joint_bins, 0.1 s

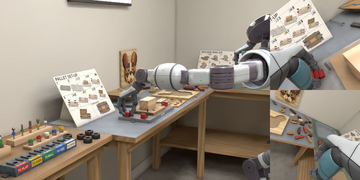R joints -27 97 88 135 81 -83 53, 569 -332 224, -1 0 -100, 100 -1 -1, 14, tips 22 34 153, 23 82 155, 8 55 93. L joints 118 108 -87 97 80 -51 19, 521 828 42, 0 0 -100, -90 -44 0, 25, tips 21 -34 153, 34 -78 155, 9 -79 155. Torso joints 290. Base. Camera -1091 2110 555, 76 -63 -18, -64 -77 -1

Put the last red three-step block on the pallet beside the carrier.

128 128 128 128 128 128 128 30 128 128 128 128 128 128 128 128 128 129 127 134 128 128 122 129 60 128 130 128 128 126 128 128 126 128 127 128 128 128
